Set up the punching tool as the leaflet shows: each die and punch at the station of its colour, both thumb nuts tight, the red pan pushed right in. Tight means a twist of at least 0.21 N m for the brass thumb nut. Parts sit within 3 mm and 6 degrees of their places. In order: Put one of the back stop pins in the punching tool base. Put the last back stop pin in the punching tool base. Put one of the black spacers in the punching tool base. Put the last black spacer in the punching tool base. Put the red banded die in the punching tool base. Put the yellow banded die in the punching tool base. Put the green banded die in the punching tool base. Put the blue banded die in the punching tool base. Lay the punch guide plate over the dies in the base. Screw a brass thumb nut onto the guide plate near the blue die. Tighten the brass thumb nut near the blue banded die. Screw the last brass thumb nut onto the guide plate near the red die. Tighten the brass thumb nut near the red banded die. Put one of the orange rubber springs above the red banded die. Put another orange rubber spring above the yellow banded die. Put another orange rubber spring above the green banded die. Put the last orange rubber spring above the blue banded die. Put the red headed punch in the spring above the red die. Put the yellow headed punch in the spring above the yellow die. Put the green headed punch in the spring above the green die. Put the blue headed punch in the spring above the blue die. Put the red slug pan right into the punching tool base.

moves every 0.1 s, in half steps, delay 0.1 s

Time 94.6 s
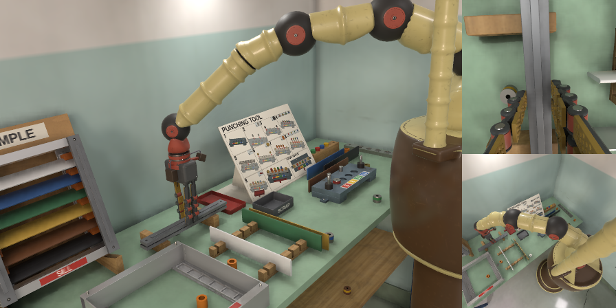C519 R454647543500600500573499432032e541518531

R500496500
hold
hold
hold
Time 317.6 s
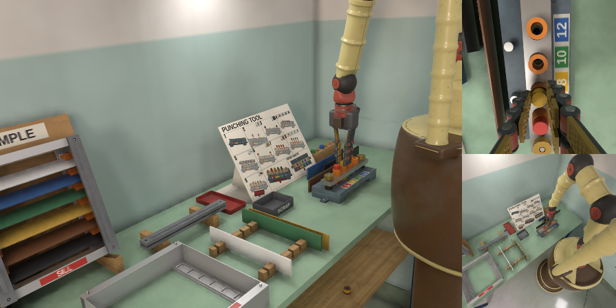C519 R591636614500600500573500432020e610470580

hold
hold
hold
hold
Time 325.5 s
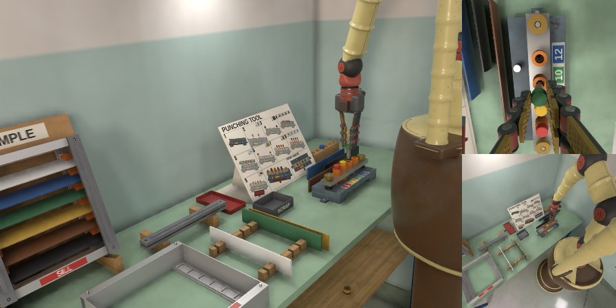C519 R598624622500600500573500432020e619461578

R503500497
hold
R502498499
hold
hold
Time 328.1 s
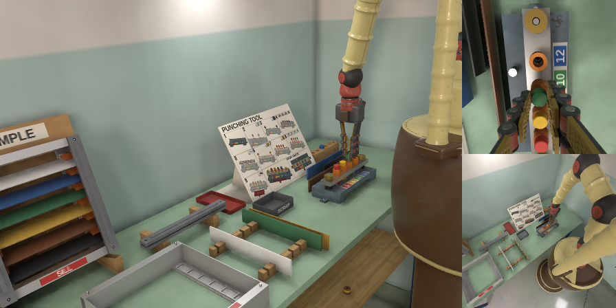C519 R598633622500600500573500432020e616468582

hold
hold
R503502497
R503508497
R503510497
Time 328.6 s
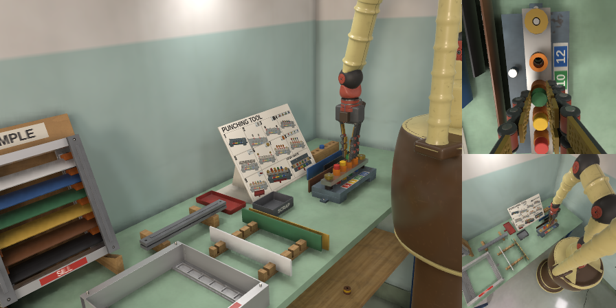C519 R598634622500600500573500432020e616469583

R502510499
hold
hold
hold
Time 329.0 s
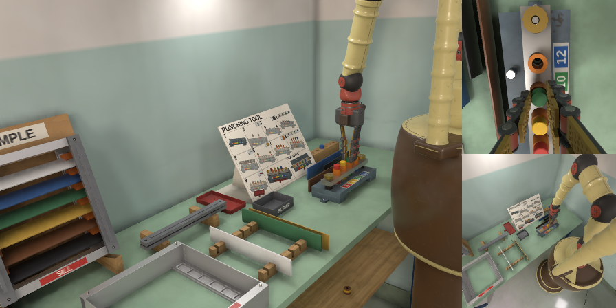C519 R598636622500600500573500432020e616470584

hold
R502498499500500500516
hold
hold
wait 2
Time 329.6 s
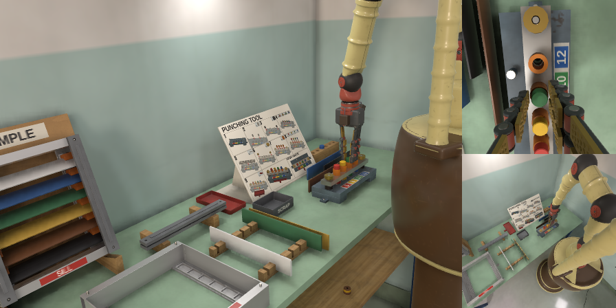C519 R598637622500600500573500432030e616471584

hold
hold
hold
R502472499
R502450506
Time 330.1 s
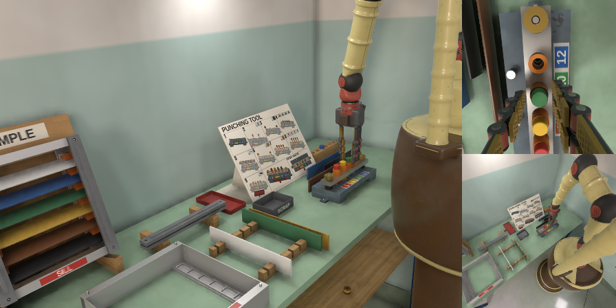C519 R598636622500600500573500432037e616471584

R496448540
R494466576
R489484606
R489496613
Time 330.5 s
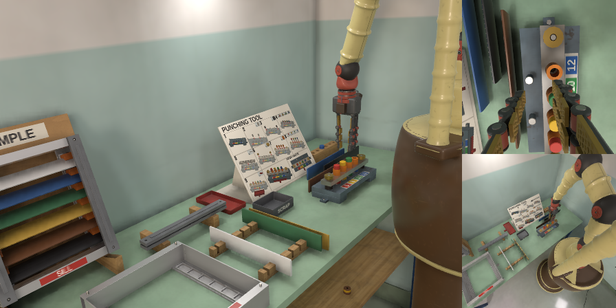C519 R597627633500600500573500432037e618467583

R489498613
R490494608
R490494608
R490496608
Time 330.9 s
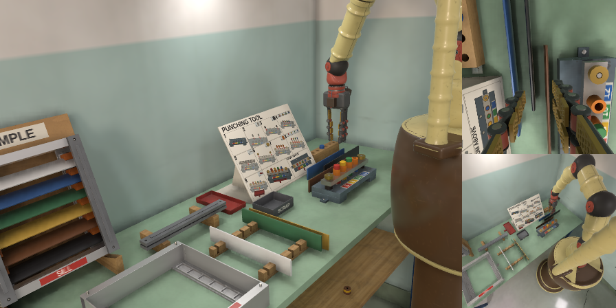C519 R594627658501600499573499432037e617475594

R488498609
R488498611502502501500
R488496611
R487500607
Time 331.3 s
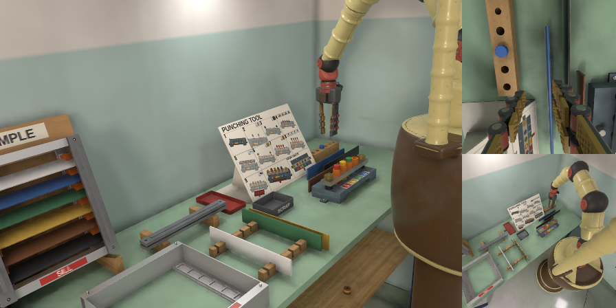C519 R592627682500600499573499431037e617487605

R489520592
R494540570
R498546538
R499540511
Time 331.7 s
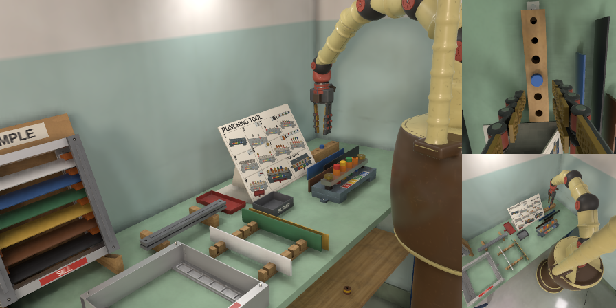C519 R590633700500600499573499431037e616504615

R499526496
R500514494
hold
R501502498
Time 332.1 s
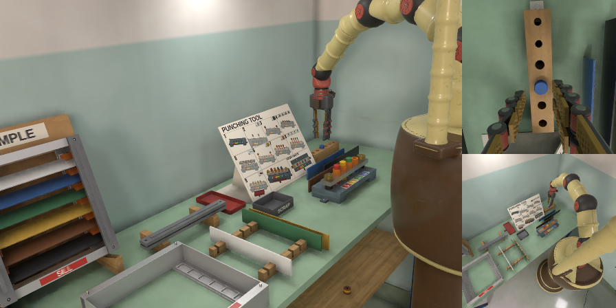C519 R590639701500600500573500431037e616509617

hold
hold
hold
hold
R501494496
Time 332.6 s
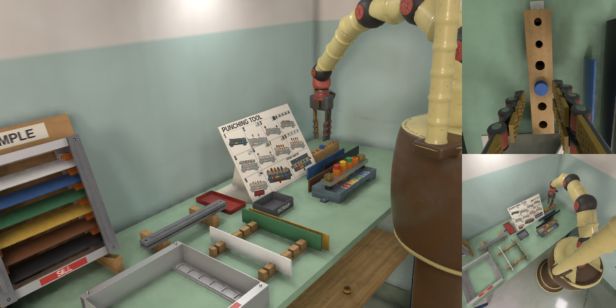C519 R590639701500600500573500431037e616510617

R498494494
R499496496
hold
hold
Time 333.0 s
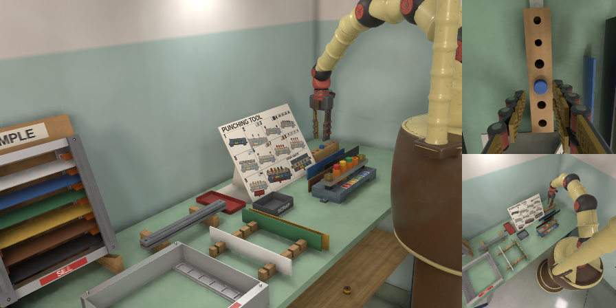C519 R589639700500600500573500431037e615510617

hold
R503512497
R505528495
R505538495
R503532497
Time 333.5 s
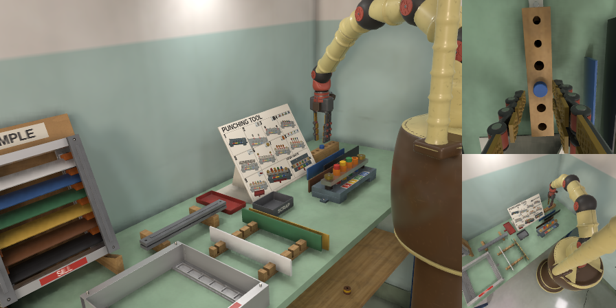C519 R590643700500600500573500431037e616512617

R501522498
R501512498
R501502498
R501500496
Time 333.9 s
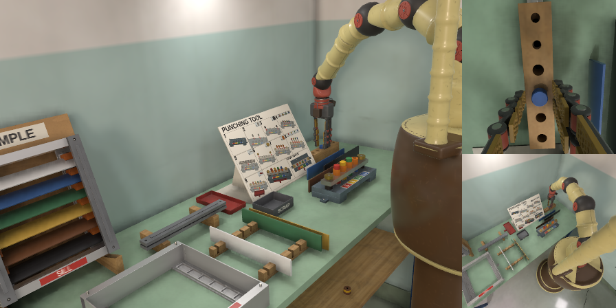C519 R590649700500600500573500431037e615516618

hold
hold
hold
R501496498
R501496498500500500464
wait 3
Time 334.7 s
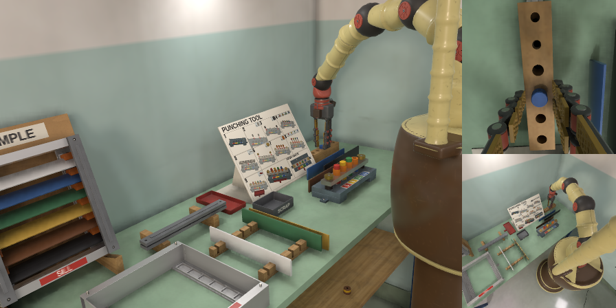C519 R590649700500600500573500431037e615517618

hold
hold
hold
hold
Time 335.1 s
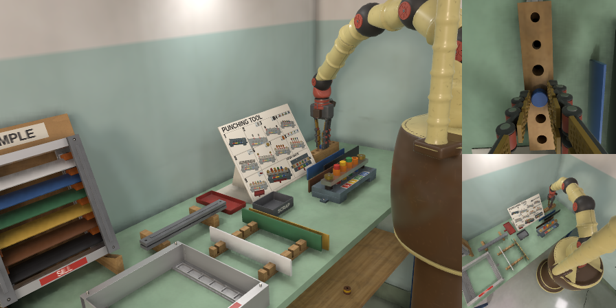C519 R590649700500600500573500431021e615517618

hold
hold
hold
hold
R501472498
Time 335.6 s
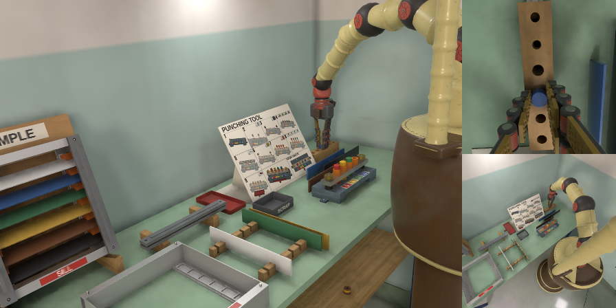C519 R590649700500600500573500431020e615517618

R501446498
R501414498
R502400493
R504392482
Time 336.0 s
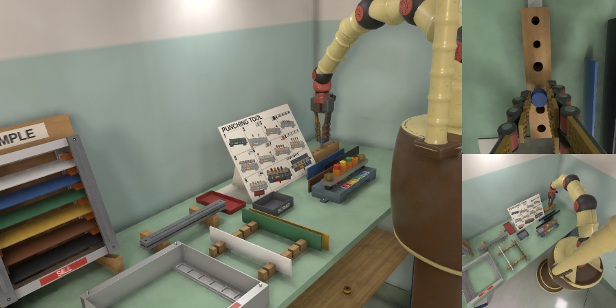C519 R590640700500600501573500431020e616509616

R509400463
R513422434
R520446412
R524472396
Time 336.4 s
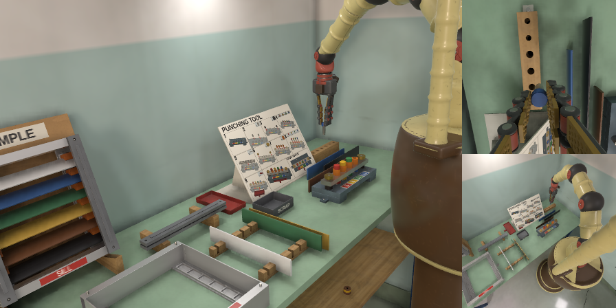C519 R592620693500600501573501431020e618489609

R525488392
R527496391
R525496394
R525498392
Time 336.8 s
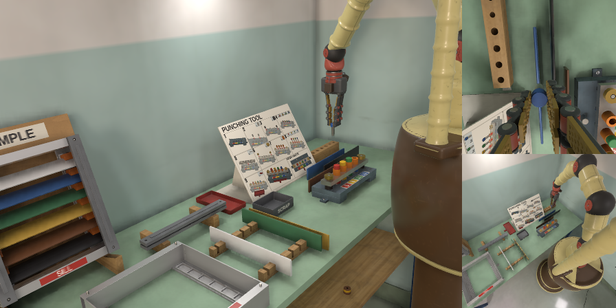C519 R597617671500600501573501431020e621474597

R527498391
R527496391
R525496394498498501500
R522504405
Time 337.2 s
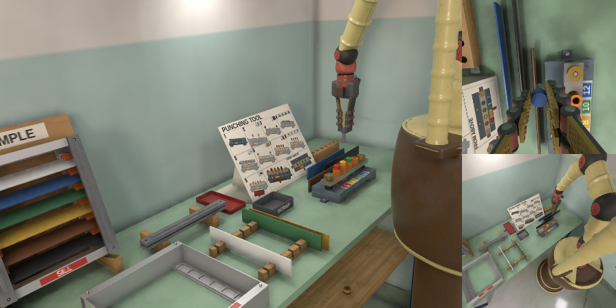C519 R602617648500600501573501431020e623464586

R520512420
R513520449498500499500
R508524475
R504522491
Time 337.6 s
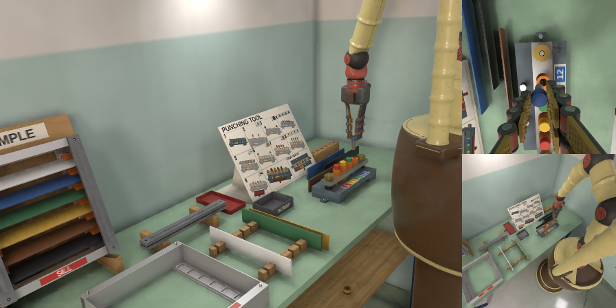C519 R605619631500600501573501432020e624460580

R501516498
R501508498
R503504497
R503500497
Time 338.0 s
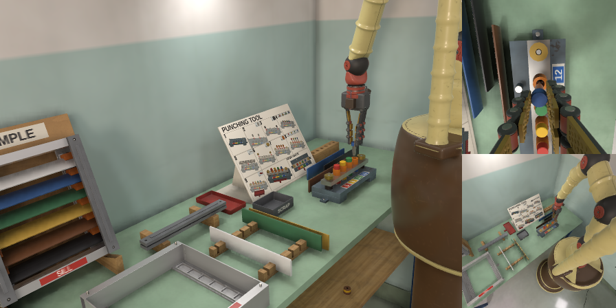C519 R605624630500600500573500432020e623463582

hold
R502498499
hold
hold
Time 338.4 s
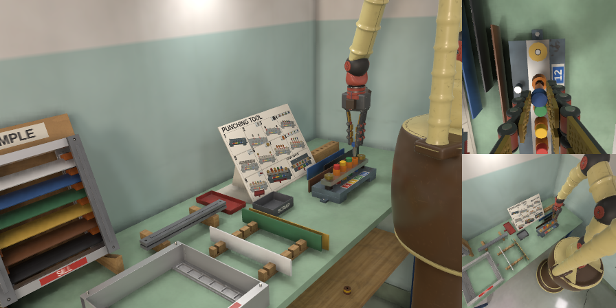C519 R606625630500600500573500432020e623463582

hold
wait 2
R502498499
hold
hold
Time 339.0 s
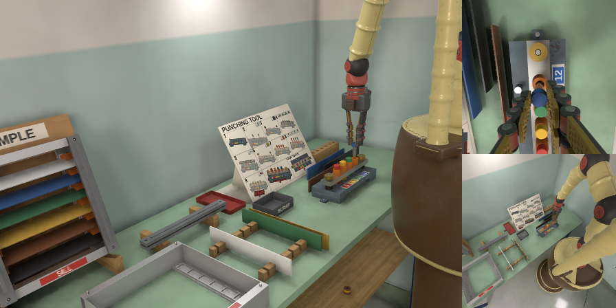C519 R606625630500600500573500432020e623464582

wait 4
R504502499
R504510499
R503516497
R501520498
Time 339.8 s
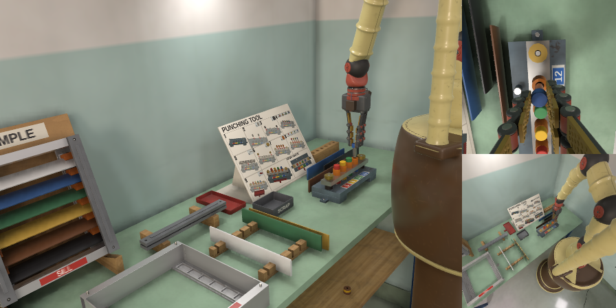C519 R606626630500600500573500432020e623465583

R501520498
R502518499
R502516499
R501514498
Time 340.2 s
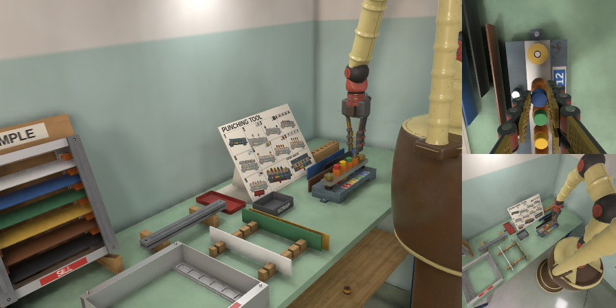C519 R606631630500600500573500432020e622468586

R501506498
hold
hold
R503502497
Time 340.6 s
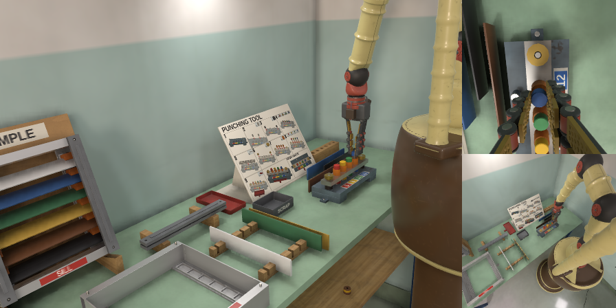C519 R606634630500600500573500432020e622470587

R501508498
R502512499
R502510499
hold
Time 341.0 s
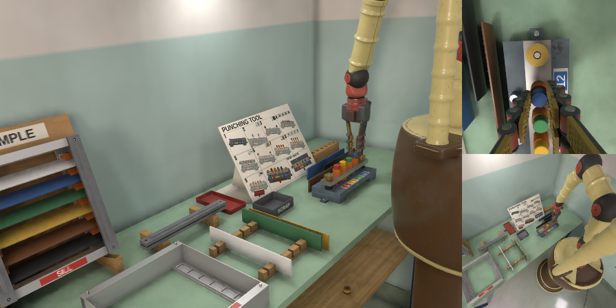C519 R606635630500600500573500432020e621471588

hold
R501498498500500500513
hold
hold
